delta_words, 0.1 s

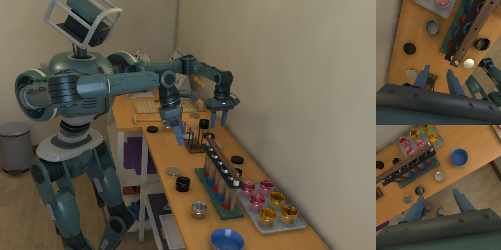R 26 514 1030, 35 94 -2, -3 -1 -100, 70. L 188 603 1356, 1 100 -1, -89 1 -46, 42. Base. Camera 830, 4 41 91, 100 -9 0

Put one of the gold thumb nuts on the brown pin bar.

R right 0 L left 3 away 55 tipaway 1 ccw 3 B500500500
